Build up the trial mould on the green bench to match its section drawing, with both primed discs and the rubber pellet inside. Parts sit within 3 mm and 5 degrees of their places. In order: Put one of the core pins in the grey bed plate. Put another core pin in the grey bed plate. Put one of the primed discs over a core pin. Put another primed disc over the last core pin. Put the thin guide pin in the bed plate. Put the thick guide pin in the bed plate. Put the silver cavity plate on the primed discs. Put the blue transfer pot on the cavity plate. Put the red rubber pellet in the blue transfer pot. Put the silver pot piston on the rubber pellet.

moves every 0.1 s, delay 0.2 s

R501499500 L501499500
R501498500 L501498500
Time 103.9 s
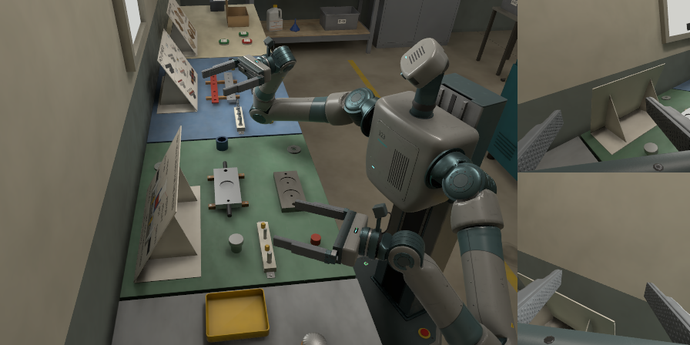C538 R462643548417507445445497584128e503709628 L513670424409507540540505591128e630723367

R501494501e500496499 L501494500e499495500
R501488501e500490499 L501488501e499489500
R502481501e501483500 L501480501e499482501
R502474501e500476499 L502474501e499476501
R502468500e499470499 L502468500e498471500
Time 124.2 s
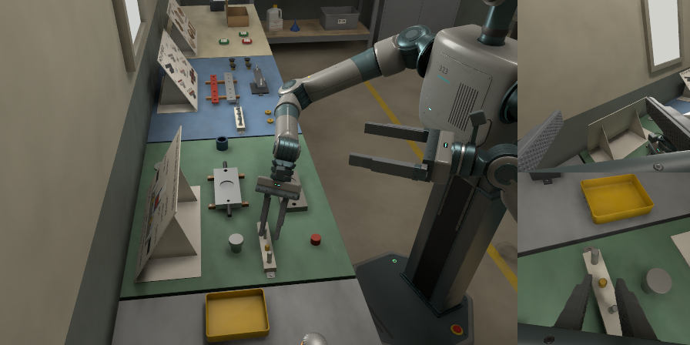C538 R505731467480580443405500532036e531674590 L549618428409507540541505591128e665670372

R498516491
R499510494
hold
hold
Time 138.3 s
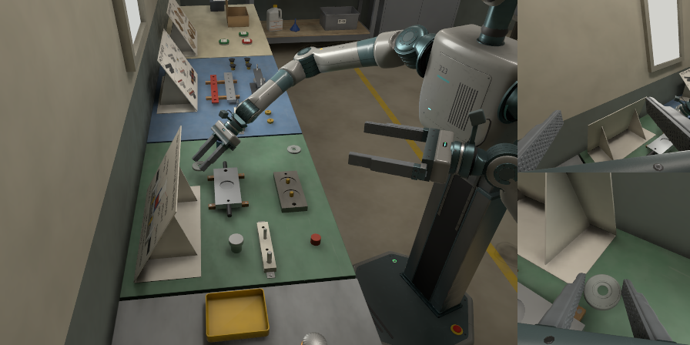C538 R444731559433562460448499585057e549663642 L548618429409507541541505591128e665670372

R574499471499481499500
R573499471499481499500
R573500472500482500500e510491513
R573500472500482500500
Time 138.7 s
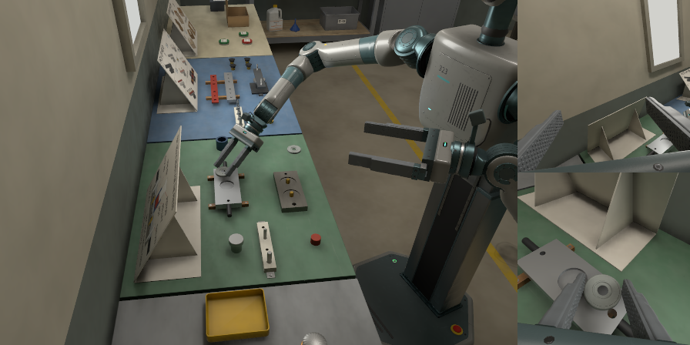C538 R466731550442562448433499574057e554660649 L548618429409507541541505591128e665670372

R574500473500482500500
R574499473499482499500
R574499473500482499500
R573500473500482499500
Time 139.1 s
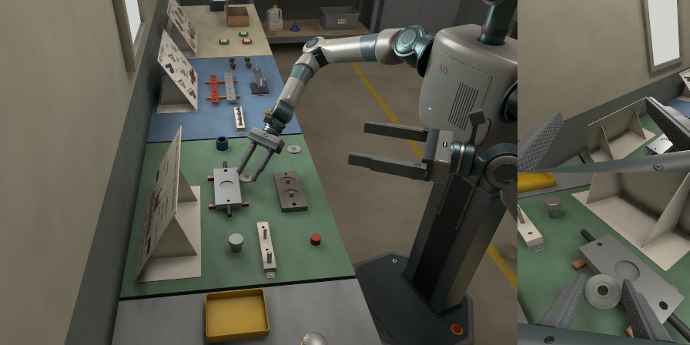C538 R489731541453562438420499560057e558658654 L548618429409507540541505591128e665670372

R571500474500482500500
R567501476500483500500
R555503481500486500500e498503497
R540504486499490500500
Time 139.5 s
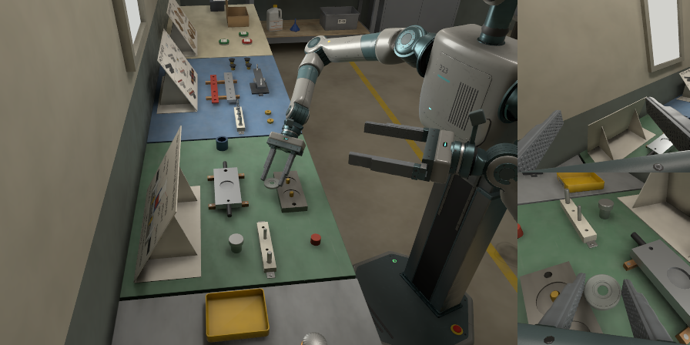C538 R511731533466562430410499543057e560658655 L549618429409507540541505591128e665670372

R524504492
hold
R505501499500499499500
R502499500
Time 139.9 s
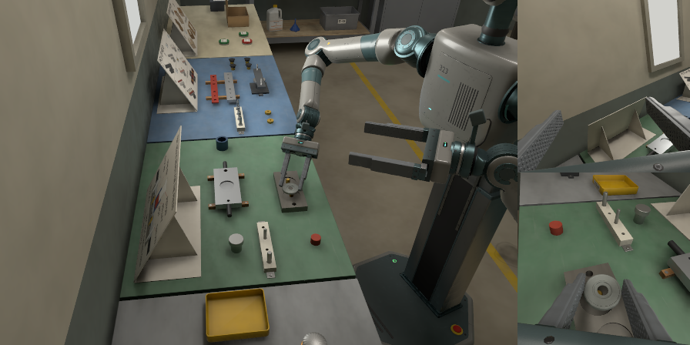C538 R526732527475562426405499532057e560659655 L549618429409507540541505591128e665670372

hold
R501499500
hold
R500501500
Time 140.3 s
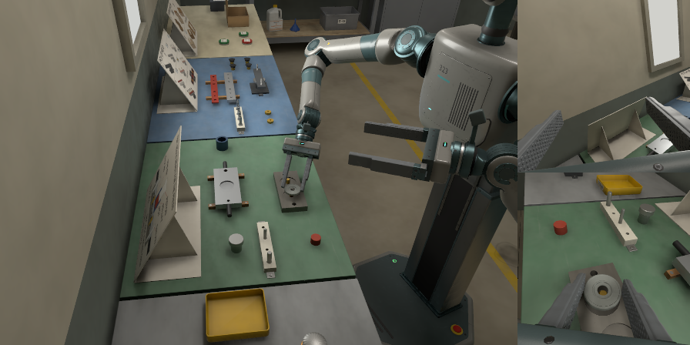C538 R527732527476562425405500531057e560659655 L548618429409507540541505591128e665670372

R500502500
R500504500
R501505500
R501506500e503508499
R501506501e504509499
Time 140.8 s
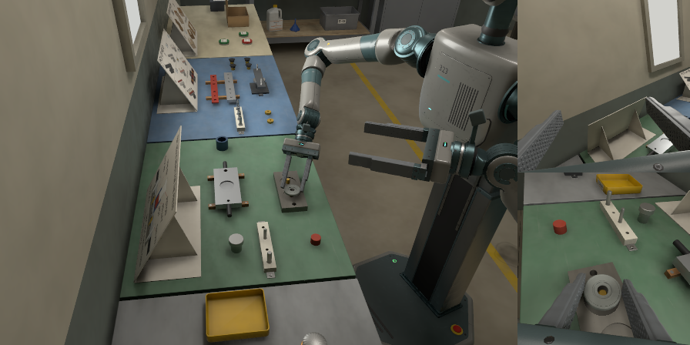C538 R527733527476562426405500531057e560660654 L548618429409507540541505591128e665670372

R501506501
R501507501
R501507500
R501506500
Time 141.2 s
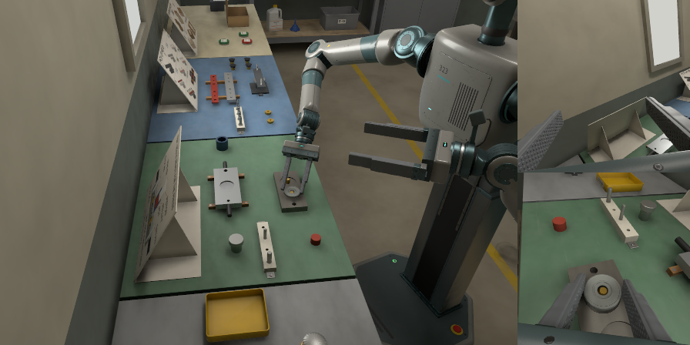C538 R527735527476562425405500531057e561662654 L549618429409507540541505591128e665670372

R501504500
hold
hold
hold
